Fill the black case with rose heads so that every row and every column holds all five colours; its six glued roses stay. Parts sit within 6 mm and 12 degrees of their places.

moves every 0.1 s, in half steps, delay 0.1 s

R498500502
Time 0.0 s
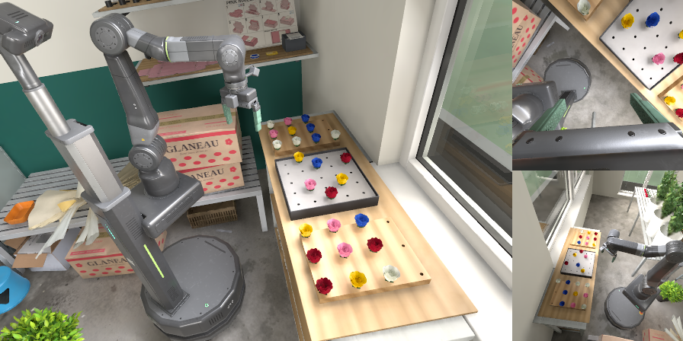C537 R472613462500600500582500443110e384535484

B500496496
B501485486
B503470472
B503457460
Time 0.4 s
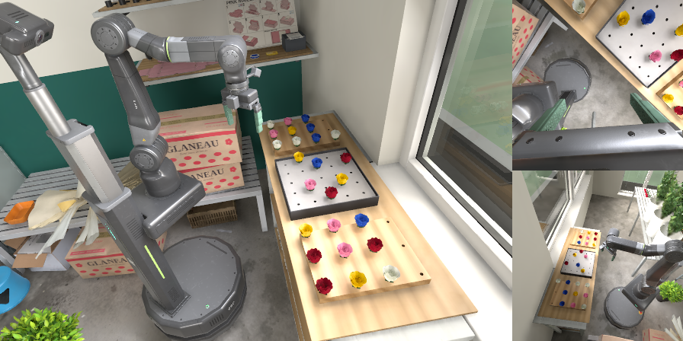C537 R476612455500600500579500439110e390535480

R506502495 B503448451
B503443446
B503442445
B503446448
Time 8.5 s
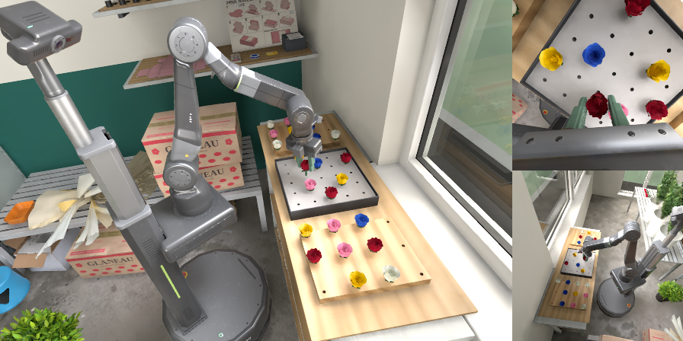C537 R522656453508599509579500438035e446539456

R500520500
R500540500
R500544500
R498536500
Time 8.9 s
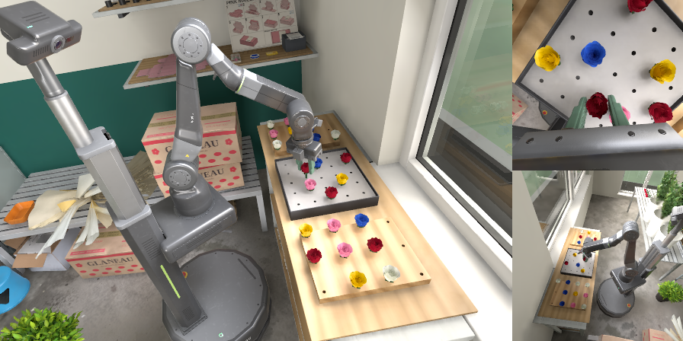C537 R522660453508599509579500438035e449540457

R498526500
R498518500500500500517
R498508500
hold
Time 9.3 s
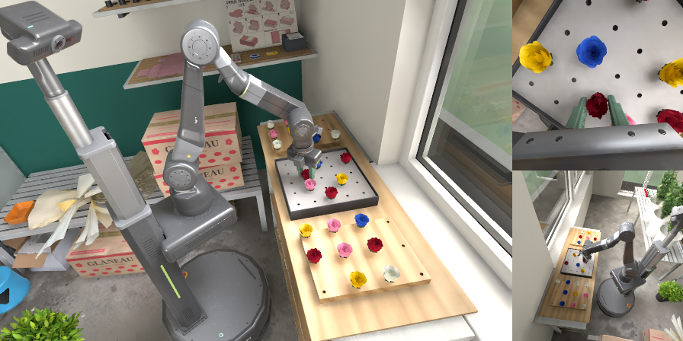C537 R522667453507599509579500438035e454542457

hold
hold
R498500502
hold
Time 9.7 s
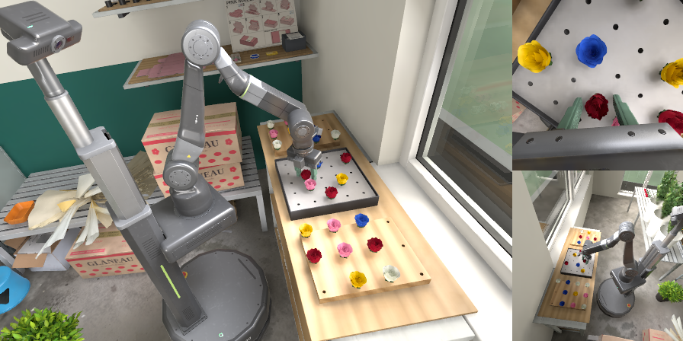C537 R522667453507599509579500438052e454542457

hold
hold
R498494500
R498464500
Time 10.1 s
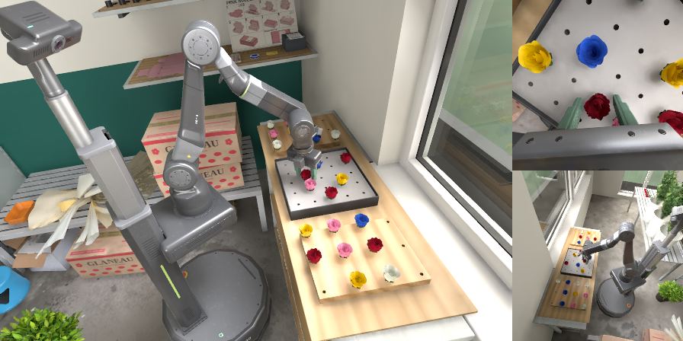C537 R522667453507599509579500438052e454542457

R499434506
R495428531
R494442561
R492464589
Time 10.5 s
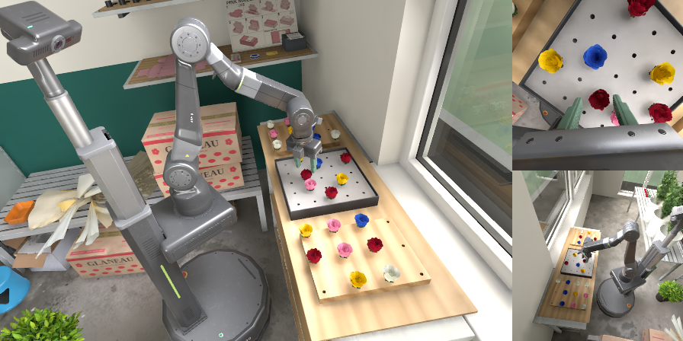C537 R522656456508599509579500438052e446539457

R492484603
R492494609
R492498609
R492500609
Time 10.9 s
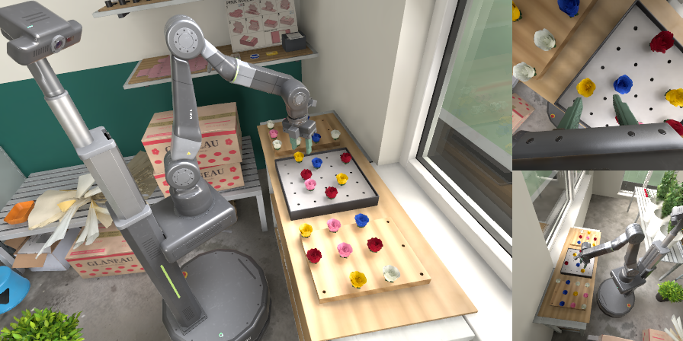C537 R521651477507599509579500438052e442539463

R492500609
R492500609
R492500609
R492500609
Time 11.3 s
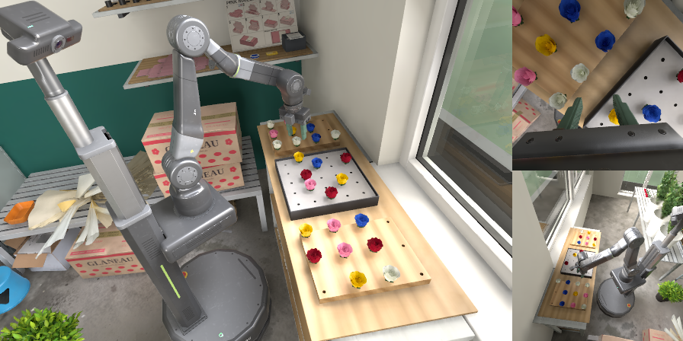C537 R519651502507599509579499438052e443540472

R492502607
R492508603
R493514593
R494524567
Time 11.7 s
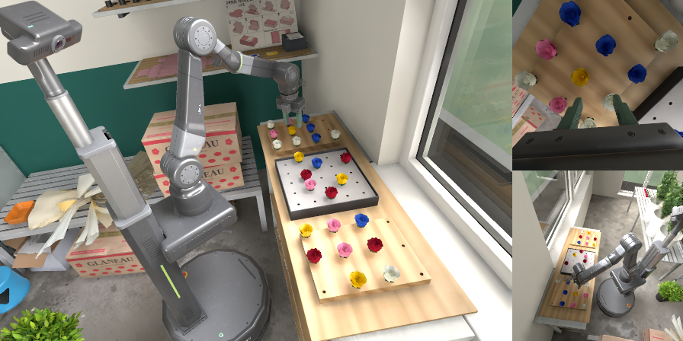C537 R518652526507599509579500438052e446544482

R496530539
R497520514
hold
hold
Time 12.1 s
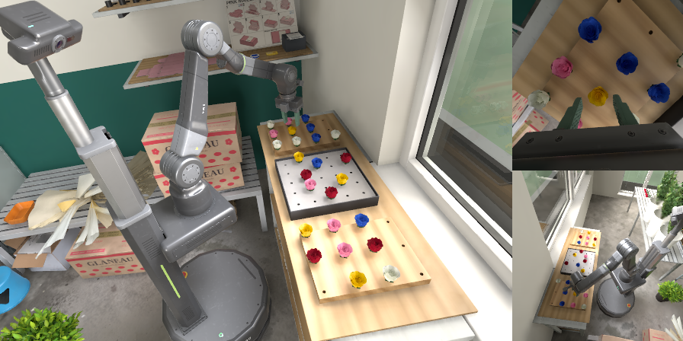C537 R517658536507599509579500438052e448547489

R500498498
hold
hold
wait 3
R500524496500500500497
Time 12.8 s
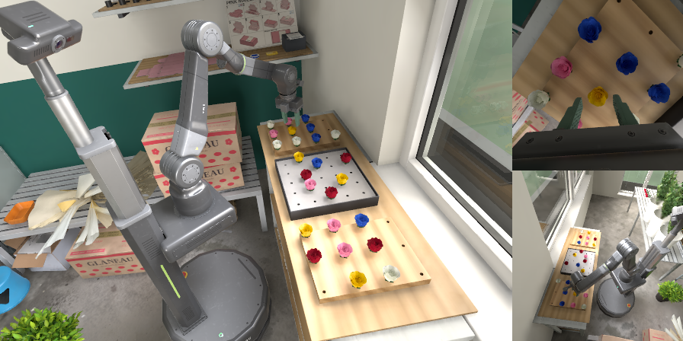C537 R517657536507599509579500438052e448547489

R500546496500500500496
R500548498
R500538498
R498528496500500498497
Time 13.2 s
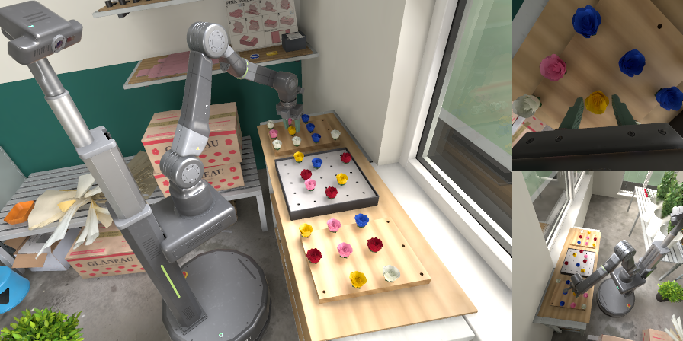C537 R517666536507599509579500438048e452549492

R498516498
R498506498500500500497
hold
R498500498500500500497
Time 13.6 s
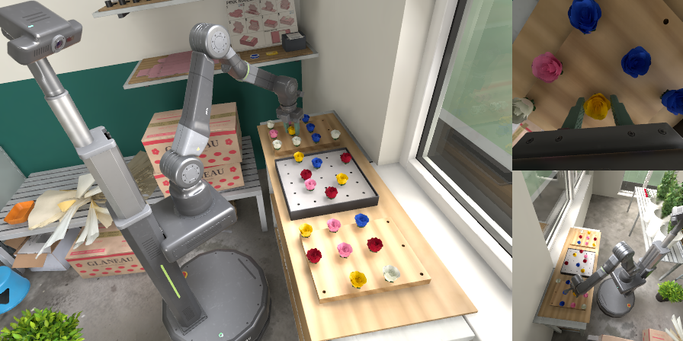C537 R517669535508599509579499438042e453551494

hold
hold
R500500500500500500497
R500496500
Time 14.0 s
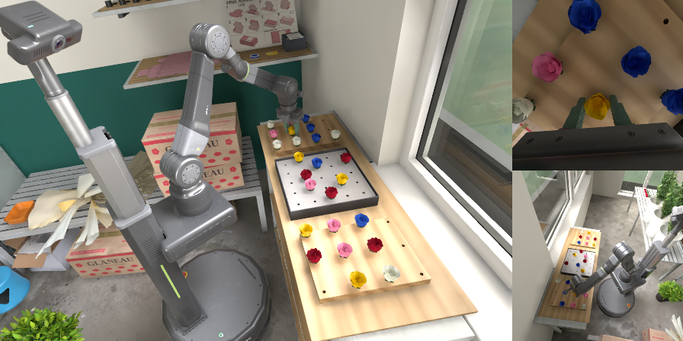C537 R517669535508599509579499438040e453551494

R498476498
R498450496502500500497
R497426486
R495414470
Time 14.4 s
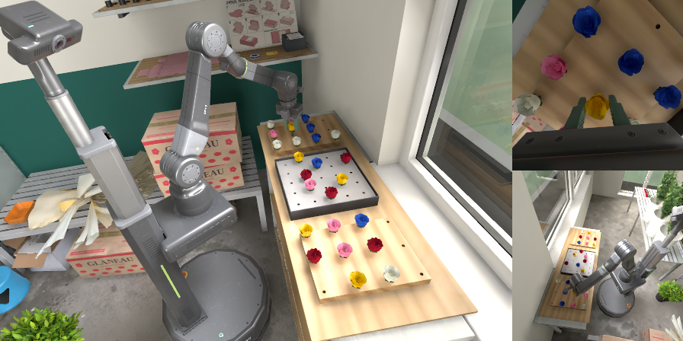C537 R517662535508599509579500438037e451549491

R491424445
R486444419500500500497
R485464403498500500496
R484480397498500500508
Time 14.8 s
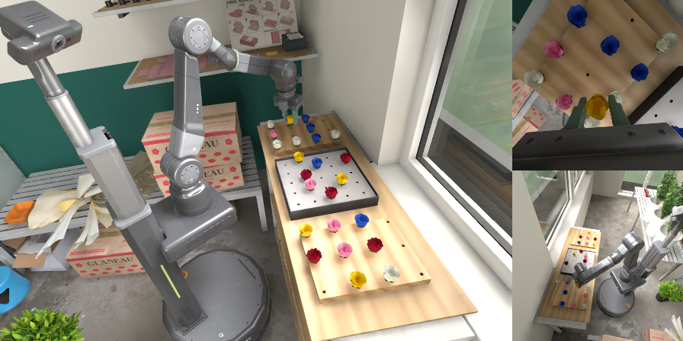C537 R515647518508599510579500438035e440540476

R482492395
R482496395500500500508
R482498395
R484498395
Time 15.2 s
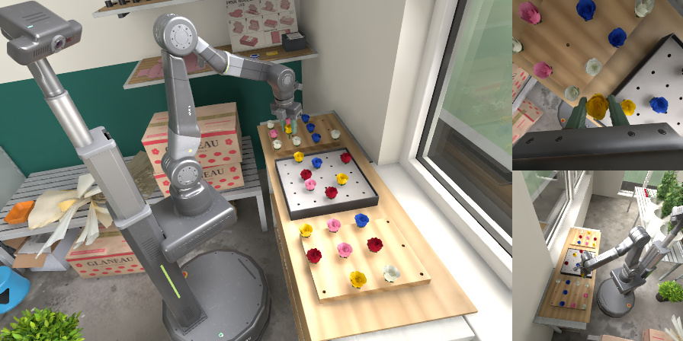C537 R512646498508599510579500439035e435537468

R484500395
R482506397
R483520405
R486534419
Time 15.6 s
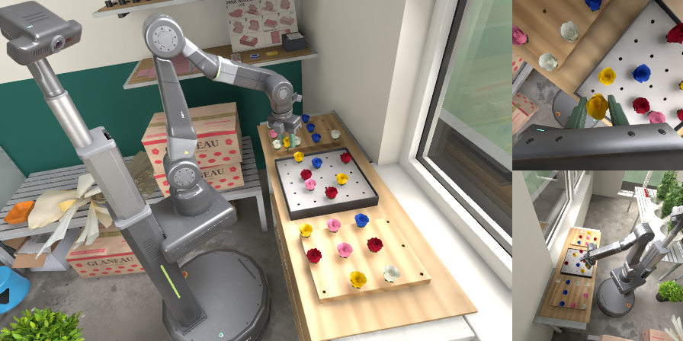C537 R508647475508599510579500439034e429535460

R493540446
R496540474
R497526492
hold
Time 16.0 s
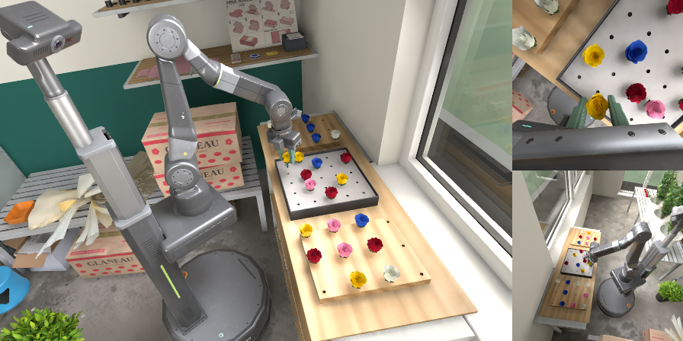C537 R506656465508599509579500439034e432536458

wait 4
R500498502
hold
R500500502
hold
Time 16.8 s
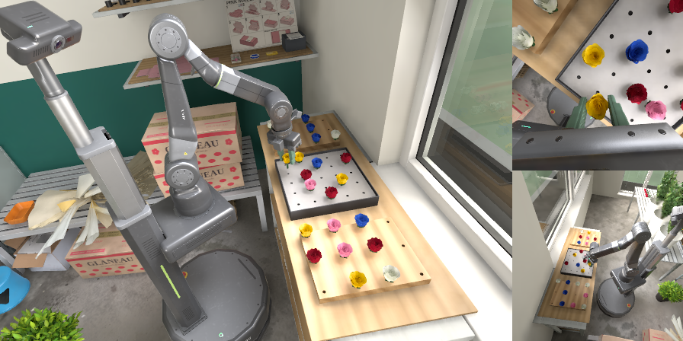C537 R507656465508599509579500438034e433536458

hold
R498520500
R498540498
R500544498
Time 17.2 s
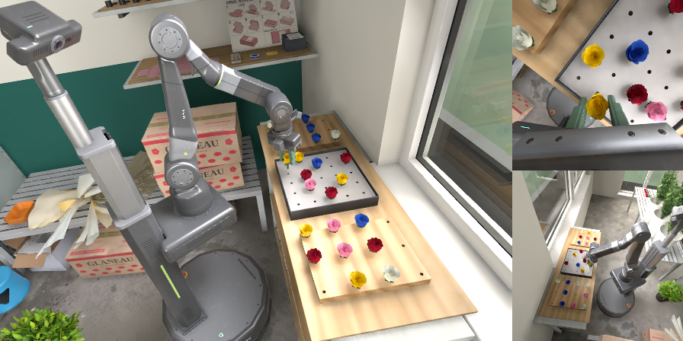C537 R507658465508599509579500438034e434536459

R498536500
R498528500
R498518500500500500518
R498510500
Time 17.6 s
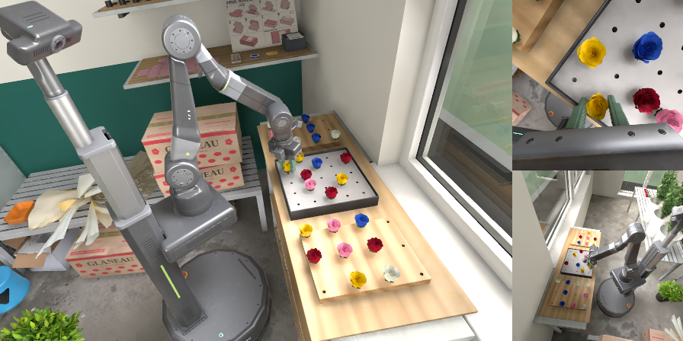C537 R507666465508599509579500438034e441538460

hold
hold
hold
hold
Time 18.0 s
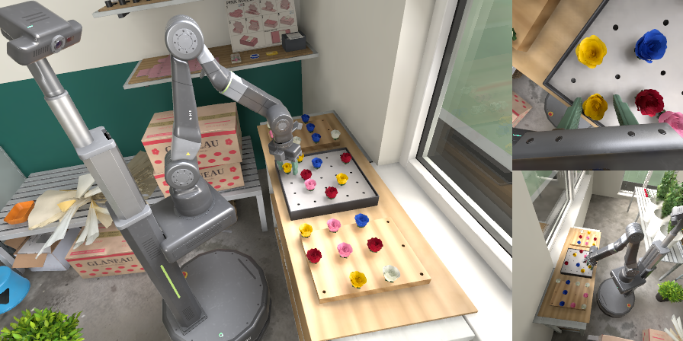C537 R507667465508599509579500438052e442538461

R498464500
R498432504
R493426531
R488442561
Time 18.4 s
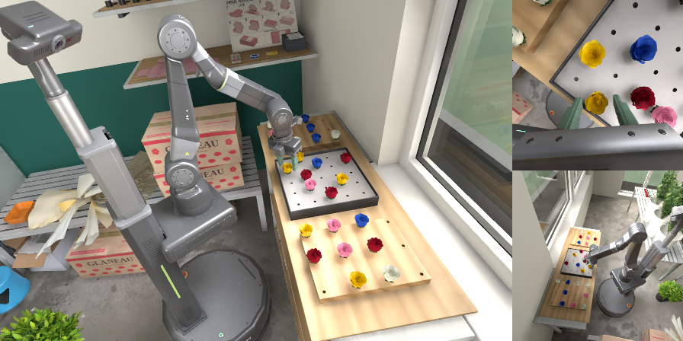C537 R507660466508599509579500438052e436537459

R484464586
R483484600
R482496608
R480502608
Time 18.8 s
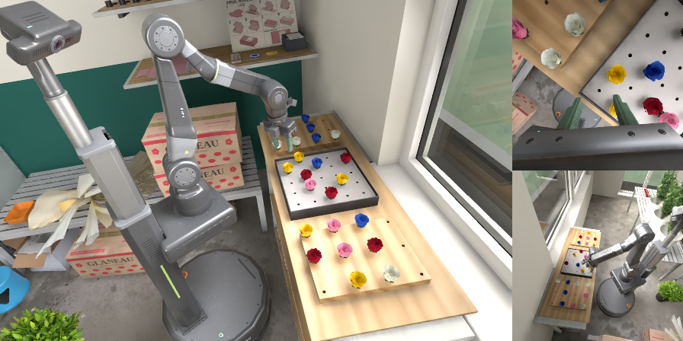C537 R504651483508599509579499438052e429535461

R482508604
R483516594
R488526567
R494532541
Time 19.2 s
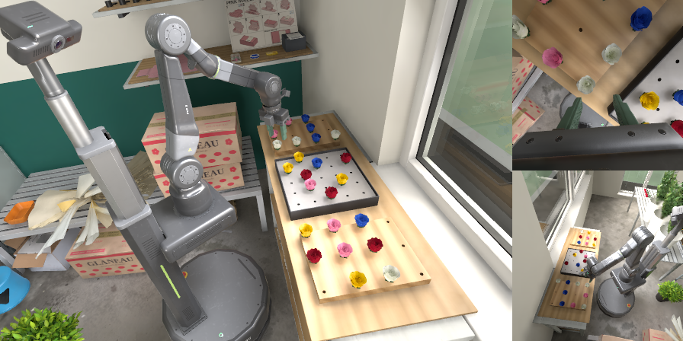C537 R500653505508599509579499438052e431537468

R498522516
hold
hold
R498498500
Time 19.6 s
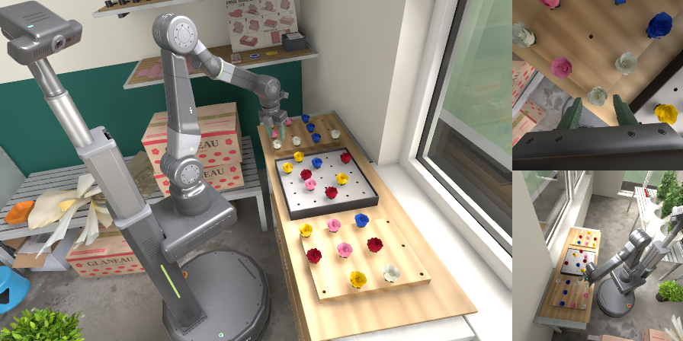C537 R499657511508599509579500438052e434538472

R498504500500500500497
R498524500500500500496
R500544498
R500548498
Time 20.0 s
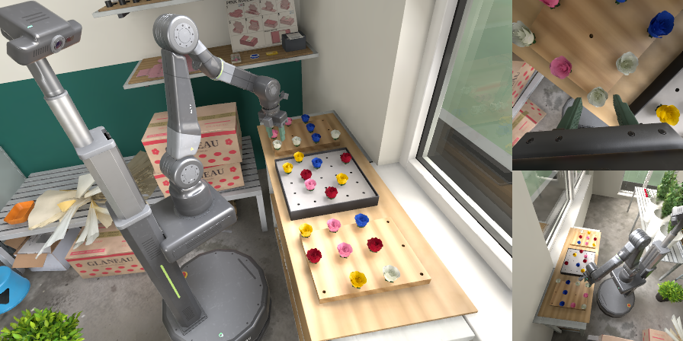C537 R499660511508599509579500438052e435538473

R498540498500500500497
R498528498
R498518498500500500497
hold
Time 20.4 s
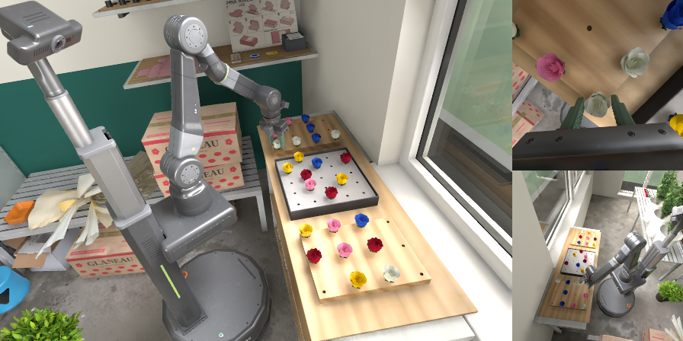C537 R499669511507599509579500438045e440541478

R498504498500500500497
hold
hold
R500502500500500500497
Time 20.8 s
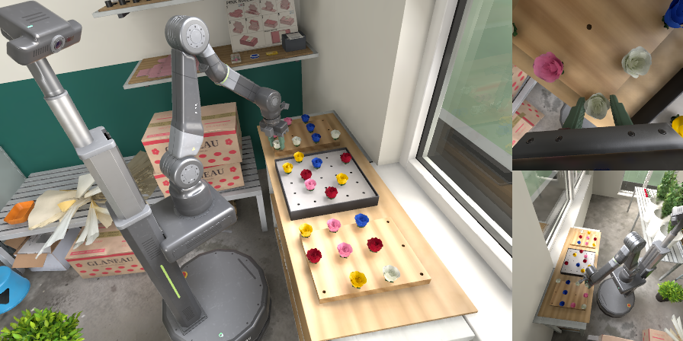C537 R499669511508599509579500439041e440541478

R500496500
R498474498
R498448496500500500497
R501424486
